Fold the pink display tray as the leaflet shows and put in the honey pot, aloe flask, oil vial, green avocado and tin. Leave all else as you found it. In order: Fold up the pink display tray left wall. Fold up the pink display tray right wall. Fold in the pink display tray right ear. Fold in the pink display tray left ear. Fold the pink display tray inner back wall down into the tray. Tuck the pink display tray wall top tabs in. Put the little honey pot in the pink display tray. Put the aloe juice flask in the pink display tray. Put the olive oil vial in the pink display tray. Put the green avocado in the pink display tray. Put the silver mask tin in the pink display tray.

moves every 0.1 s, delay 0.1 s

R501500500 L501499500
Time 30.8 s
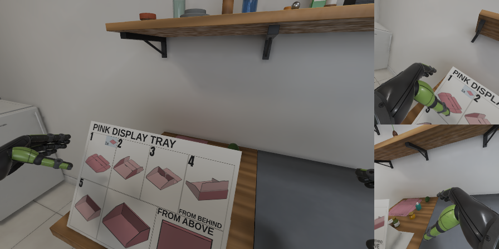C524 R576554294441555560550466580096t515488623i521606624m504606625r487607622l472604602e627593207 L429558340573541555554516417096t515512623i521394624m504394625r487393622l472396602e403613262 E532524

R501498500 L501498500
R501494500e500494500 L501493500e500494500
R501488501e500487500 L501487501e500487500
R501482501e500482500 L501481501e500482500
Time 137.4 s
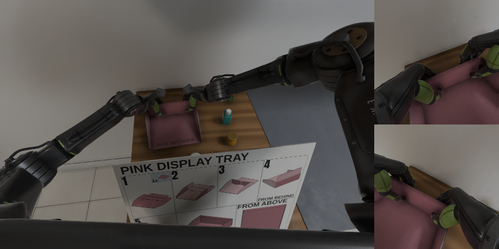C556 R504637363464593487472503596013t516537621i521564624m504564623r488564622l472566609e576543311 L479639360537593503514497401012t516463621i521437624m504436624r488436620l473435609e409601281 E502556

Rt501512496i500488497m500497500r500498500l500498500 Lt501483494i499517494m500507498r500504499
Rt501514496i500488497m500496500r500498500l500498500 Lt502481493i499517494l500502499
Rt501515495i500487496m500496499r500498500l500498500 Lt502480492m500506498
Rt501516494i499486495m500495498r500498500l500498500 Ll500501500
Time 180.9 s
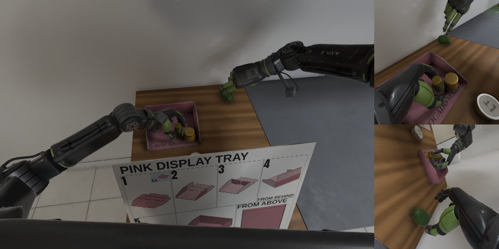C556 R552617374483585550405500468076t515501624i524592625m507592625r490540566l479539560e608542297 L497636334543589483465500407046t515484624i524423625m506423625r490459562l479460556e405602276 E502556

Lr500500502
Lr500500502l500500501
Lr500500502l500500501
Lr500501501
R500501500 L499497500r500501501
R500511506500498500500 L495488501l501501501
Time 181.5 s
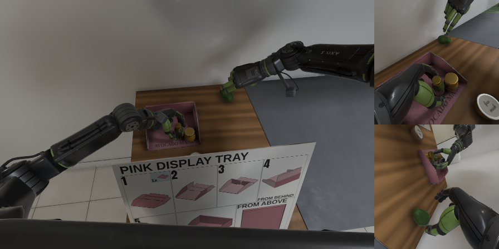C556 R552617374483585550405500468076t515501624i524592625m507592625r490540566l479539560e608542297 L497636334543589483465500407046t515484624i524423625m506423625r490460566l478460559e405602276 E502556

R499521513500496500500 L491476502
R497527516500496500500 L491465502
R496528517501497500500t500506500i500494500m500495500 L492458501t500506500i500494500m500493500
R495526515 L482461503t500513500i500487500m500487500
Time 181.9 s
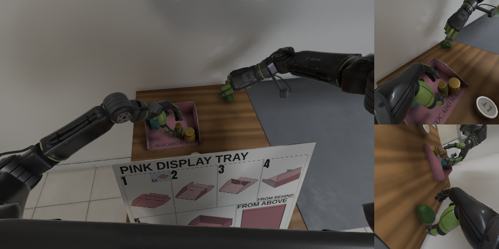C556 R552629381480585549407500463073t515503624i524591625m507591625r490540566l479539560e598554303 L494622336543589484465500406049t515485624i524421625m506421625r490460566l479461560e402596279 E502556

R495522512t500506500i500495500m500495500 L468469506500501500500
R496512506t500504500m500498500 L457480508
Rt500509500i499496500m500496500r500501498l500501498 L451490510e472475483
Rt499500500i500499500m500499500r500501500l501500500 L450494511
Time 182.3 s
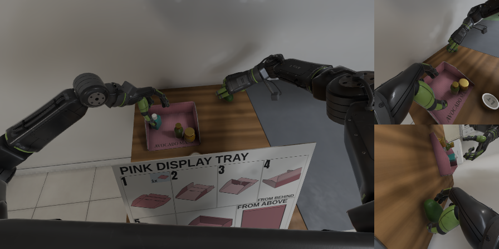C556 R550636384480585549407500462062t515509624i524586625m506587625r490540566l479539560e591561306 L479613339543589483464500407072t515496624i524410625m506410625r490460566l479461560e394589277 E502556

Rt500498500r500500501 L451493511
Rl500500501 L452494511501500500500
L453494510
L461495508
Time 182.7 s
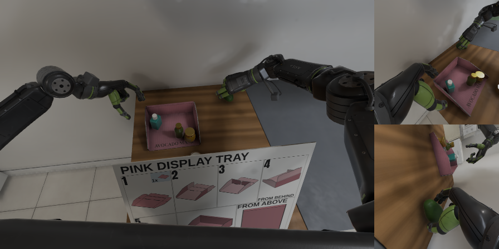C556 R550635385480585549407500463062t515509624i524585625m506586625r490540566l479539560e592561306 L454610345543589484465500406072t515497624i524410625m506410625r490460566l479461560e383578267 E502556

L471496506
L485497503
L496498500
L501499499500500500500
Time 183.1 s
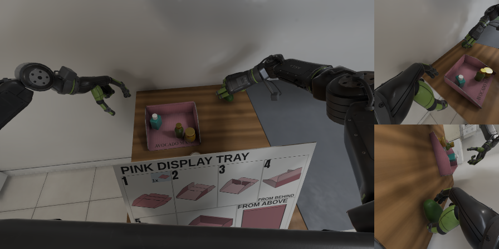C556 R550635384480585549407500463062t515509624i524585625m506586625r490540566l479539560e592561306 L446610347543589484465500406072t515497624i524410625m506410625r490460566l479461560e382576265 E502556

Rt500506500i500495500m500495500
hold
Ri500495500m500495500
Rt500504500i500495500m500495500
Rt500504500i500495500m500495500
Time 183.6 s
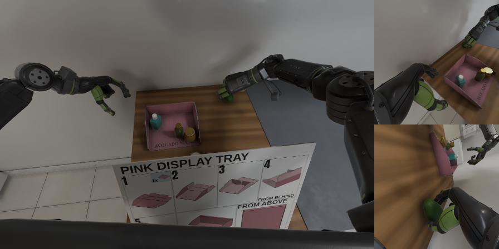C556 R550635384480585549407500463051t515514624i524579625m506580625r490540566l479539560e592561306 L446610347543589484465500406072t515497624i524410625m506410625r490460566l479461560e382576265 E502556

Rt500499500i500495500m500495500
Rt500501500i500499500m500499500
Rt500508499i499498499m500498499r500500499l500500499
Rt501516498i499496499m500496498r500500497l501500497
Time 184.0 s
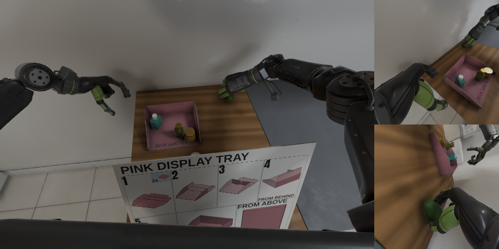C556 R550635384480585549407500463048t515513624i524576625m506577625r490540566l478539560e592561306 L446610347543589484465500406072t515497624i524410625m506410625r490460566l479461560e382576265 E502556

Rt501519497i499493499m500493498
Rt501516497m500492498r500500497l501501497
Rt501517497i499490499m500490498r500500497
Rr500500497l500500498
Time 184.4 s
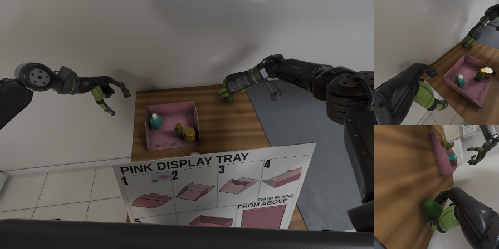C556 R550635384480585549407500463043t515518624i523576625m507577625r490540563l479540556e592561306 L446610347543589484465500406072t515497624i524410625m506410625r490460566l479461560e382576265 E502556

Rr500500497l500500498
Rr500500497l500500498
hold
Rm499492498r500501498l500501498
R502499498
R503499498 L502499498
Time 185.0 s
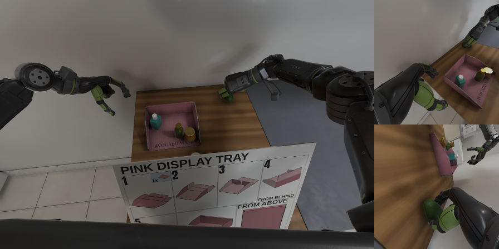C556 R550635384480585549407500463042t515518624i523574625m506575625r491541558l479541553e592561306 L446610347543589484465500406072t515497624i524410625m506410625r490460566l479461560e382576265 E502556

Rr499501499l500501499
hold
hold
R501486499r500501499l500500499
R501472499 L501498499
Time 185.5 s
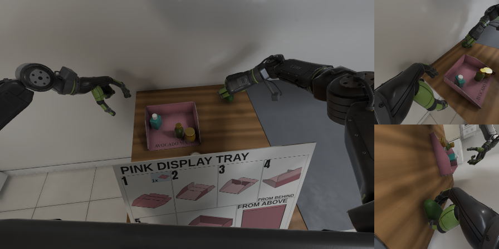C556 R551636384480585549407500463042t515518624i523575625m506575625r490542557l478542551e592561306 L447610347543589484465500406072t515497624i524410625m506410625r490460566l479461560e382576265 E502556

R500459498
R497453495
R487456490499498500500
R475465483499495500500
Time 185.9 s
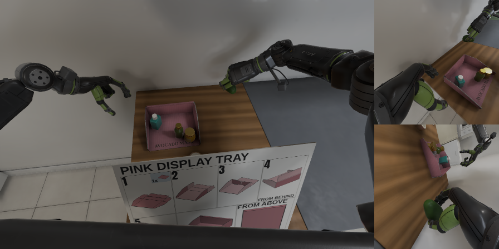C556 R550620384480585549407500462042t515518624i523574625m506575625r490542556l478542551e597550304 L447610347543589484465500406072t515497624i524410625m506410625r490460566l479461560e382576265 E502556

R465479477500493500500
R460492473500493500500
R458498471500492500500e492489503
R458498472500492501500
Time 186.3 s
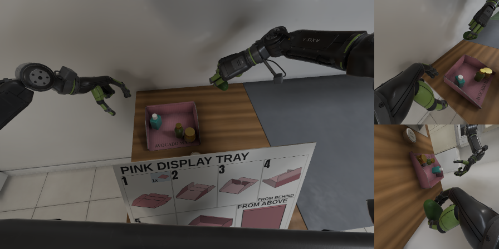C556 R534610373476585546412501453042t515518624i523574625m506575625r490542556l478542551e598539304 L447610347543589484465500406072t515497624i524410625m506410625r490460566l479461560e382576266 E502556

R458498472500492501500t500517497r500501500
R459498472500492500500
R458498471500492500500
R458498472500492501500
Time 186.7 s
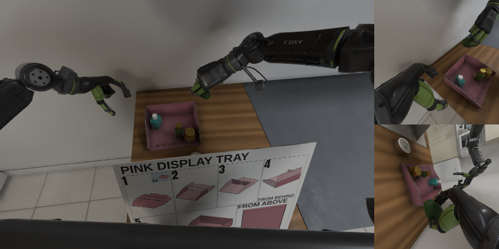C556 R515610361470585543418501443042t515518624i523574625m506575625r490543556l478542551e592536306 L447610347543589484465500406072t515497624i524410625m506410625r490460566l479461560e382576266 E502556

R458498472500492501500
R461500473500492500500
R474510481500493500500
R488518490500495500500
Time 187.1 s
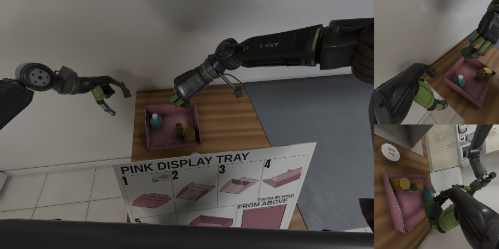C556 R497611349465585539426500433042t515518624i523574625m506575625r490543556l478542551e583536309 L447610347543589484465500406072t515497624i524410625m506410625r490460566l479461560e382576266 E502556

R498514496500497501500
R501504499
hold
hold
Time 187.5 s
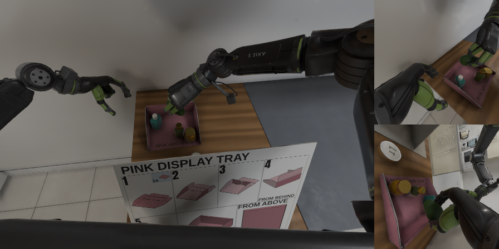C556 R495616348463585538428500430042t515518624i523574625m506575625r490543556l478542551e583540309 L447610347543589484465500406072t515497624i524410625m506410625r490460566l479461560e382576266 E502556

hold
hold
R501508499
R501518498
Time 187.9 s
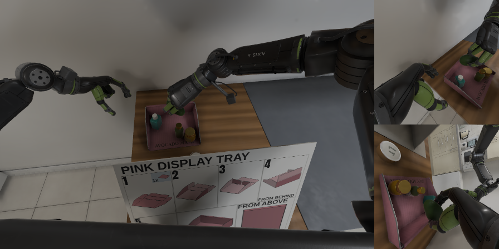C556 R495616348463585538428500430042t515518624i523574625m506575625r490543556l478542551e583540310 L447609347543589484465500406072t515497624i524410625m506410625r490460566l479461560e382576266 E502556

R501526498
R501528499
R501525498
R501520498
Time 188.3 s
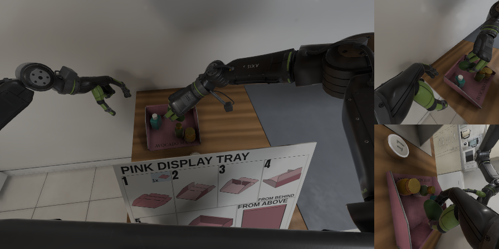C556 R494628348463585538428500431042t515518624i523574625m506575625r490543556l478542551e581549311 L447610347543589484465500406072t515497624i524410625m506410625r490460566l479461560e382576266 E502556

R501514499
R501511499t500512498i500494499m500494499
R501506498t500504500i500498500m500498500
Rt500499500i500501500m500501500
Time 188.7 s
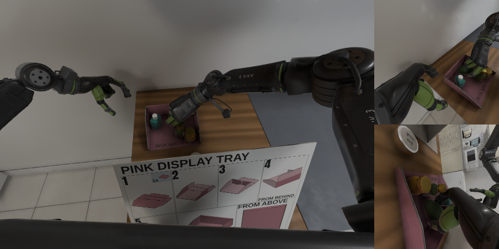C556 R494634348463585538428500431042t514518624i523574625m506576625r490543556l478542551e580553311 L447609347543589484465500406072t515497624i524410625m506410625r490460566l479461560e382576266 E502556

Rt501497500i500504500m500503500
Rt501496500i500505500m500505500
Rt501490500i500513500m500512500r500498503l500498504
Ri500510500m500509500r500497504l500499503
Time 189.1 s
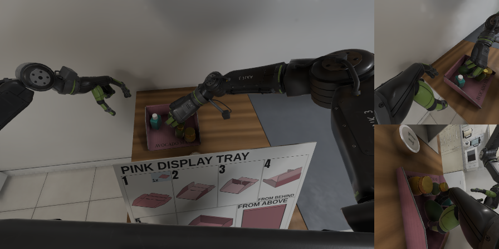C556 R495635348463585538428500431052t514513624i523579625m506580625r490543556l478542551e580553311 L447610347543589484465500406072t515497624i524410625m506410625r490460566l479461560e382576266 E502556

Rt500495500i500506500r500498507l501498505
Rl501499503
Rr500500504
Rr500500502l500500502
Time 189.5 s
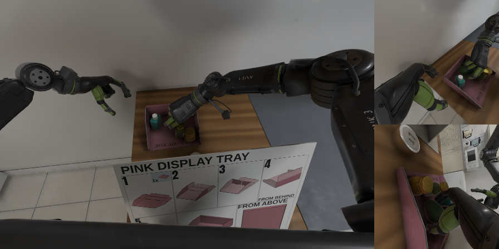C556 R495635348463585538428500431067t515506624i523588625m506588625r490540563l479539556e580553311 L447609347543589484465500406072t515497624i524410625m506410625r490460566l479461560e382576266 E502556

Rr500500502
Rl500500502
Rr500500501
Rl501500502
R501497499
R504489495
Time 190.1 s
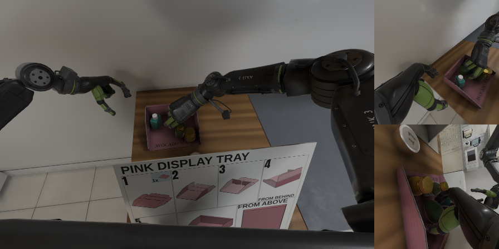C556 R495635348463585538428500431067t514506624i523588625m506588625r490540566l479539559e580553311 L447610347543589484465500406072t515497624i524410625m506410625r490460566l479461560e382576266 E502556

R508480492
R508470492
R507464496 L503499498500501500500
R511463504e508473495 L511500494500504500500
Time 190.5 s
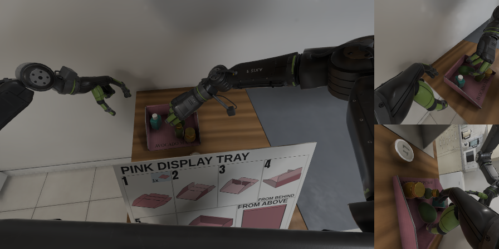C556 R497625345463585538428500431067t514506624i523588625m506588625r490540566l479539560e584547310 L447609347543589484465500407072t515497624i524410625m506410625r490460566l479461560e382576266 E502556

R518466513t501494500i500505500m500506500 L522501489501508501500
R528477522 L535503483501512501500
R535488526i500504500m500504500 L544504479501514501500
R538493528 L548504478501516501500
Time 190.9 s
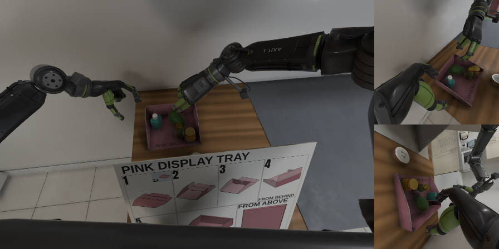C556 R508613354463585538428500430077t515501624i523593626m506593625r490540566l479539560e590539307 L461611340539589477449500414072t515497624i524410625m506410625r490460566l479461560e386580270 E502556

R537493529 L548504477501517501500
R536494528 L547504476501517501500
R533494525 L547504477501516501500
R528494521 L548504476501516501500
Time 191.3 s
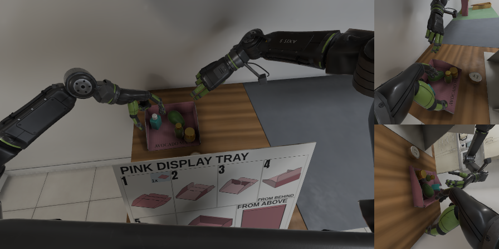C556 R522611366463585538428500430078t515500624i523593626m506593625r490540566l479539560e591542307 L479614331532590470431500427072t515497624i524410625m506410625r490460566l479461560e391585276 E502556

R521496515 L548504476501516501500
R512497508 L547504477501516501500
L545504478501516501500
L537503481501513500500
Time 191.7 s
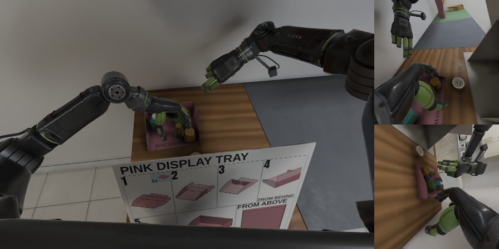C556 R530609372463585538428500430078t515500624i523593626m506593625r490540566l479539560e590544307 L499616321522591465415500447072t515497624i524410625m506410625r490460566l479461560e404592286 E502556

L527502486501509500500
L514500492501505500500
L504499497
hold
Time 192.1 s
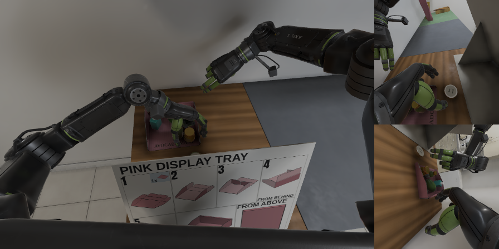C556 R529610372463585538428500430078t515500624i523593626m506593625r490540566l479539560e590544307 L509617316517591463410500457072t515497624i524410625m506410625r490460566l479461560e414595292 E502556

hold
hold
hold
R499500499 L499499499
hold
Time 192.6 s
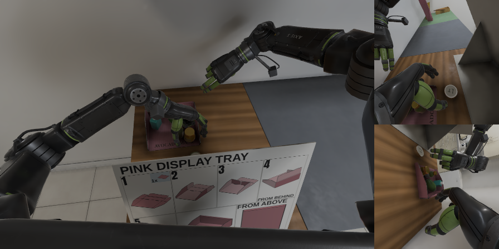C556 R529610372463585538428500430078t515500624i523593626m506593625r490540566l479539560e590544307 L509617316517591463410500457072t515497624i524410625m506410625r490460566l479461560e414595292 E502556

hold
hold
L502508496
L505518492
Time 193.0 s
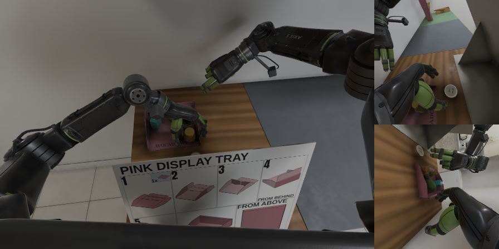C556 R529610372463585538428500430078t515500624i523593626m506593625r490540566l479539560e590544307 L509617316517591463410500457072t515497624i524410625m506410625r490460566l479461560e413595291 E502556

L507526488
L507529486
L506528487
L506525489t500493500i500507500m500505500
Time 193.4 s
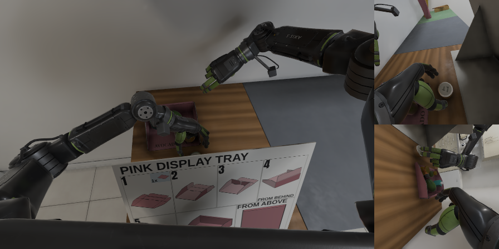C556 R529610372463585538428500430078t515500624i523593626m506593625r490540566l479539560e590544307 L511629311517591463410500457072t515497624i524410625m506410625r490460566l479461560e414600288 E502556

L505522490500499500500
L503519491m500505500
L502511494t500496500m500502500
Lt500491500i499504500m500504500r500500498l500500498
